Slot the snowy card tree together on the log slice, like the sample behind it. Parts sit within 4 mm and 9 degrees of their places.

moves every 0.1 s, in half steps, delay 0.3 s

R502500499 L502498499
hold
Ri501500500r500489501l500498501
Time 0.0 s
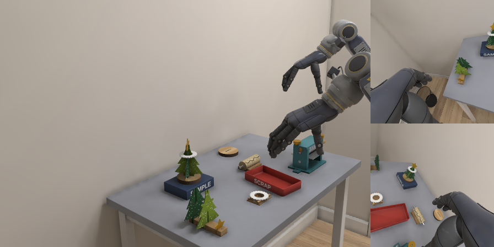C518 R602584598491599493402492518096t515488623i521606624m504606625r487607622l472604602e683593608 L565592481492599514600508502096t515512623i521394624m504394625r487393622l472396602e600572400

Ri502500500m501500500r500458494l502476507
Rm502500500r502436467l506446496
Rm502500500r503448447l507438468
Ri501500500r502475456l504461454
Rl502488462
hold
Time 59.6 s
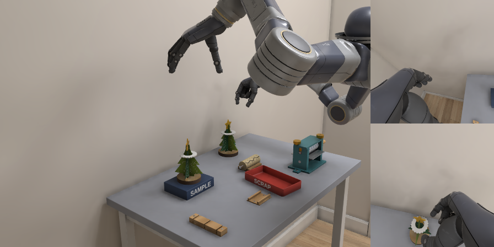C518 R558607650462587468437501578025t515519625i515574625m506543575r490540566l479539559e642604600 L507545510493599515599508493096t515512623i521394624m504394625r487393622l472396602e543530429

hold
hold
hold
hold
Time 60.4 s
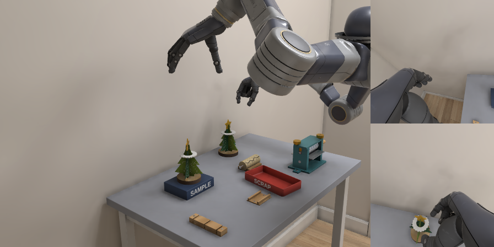C518 R558607650463587468437501577025t515519625i515574625m506543575r490540566l479539559e642604601 L507545510493599515599508493096t515512623i521394624m504394625r487393622l472396602e543530429

hold
hold
hold
hold
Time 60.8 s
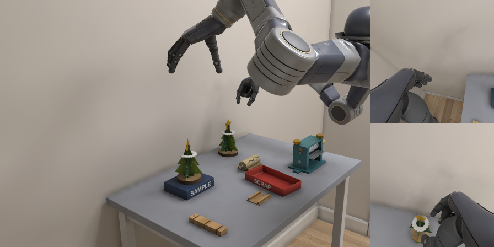C518 R558607650463587468437501577025t515519625i515574625m506543575r490540566l479539559e642604601 L507545510493599515599508493096t515512623i521394624m504394625r487393622l472396602e543530429

done
